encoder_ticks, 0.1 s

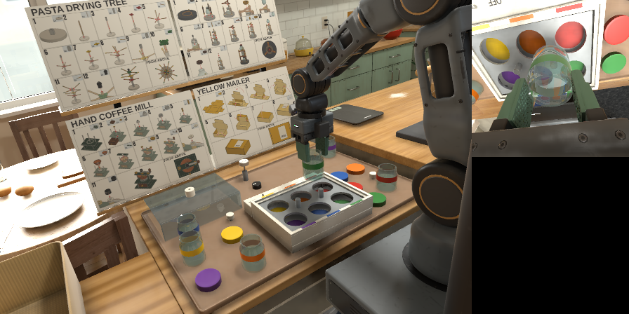R joints -2 7 120 1 53 2, 425 17 178, 1 1 -100, 0 -100 -1, 48. Torso joints 506. Base. Camera -220 528 552, 83 -38 -41, -46 -88 -13
2022,2122,3413,2058,2652,2067,48,506,0,0,2048

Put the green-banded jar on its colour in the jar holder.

2070,2049,3514,2055,2629,2021,43,506,0,0,2048
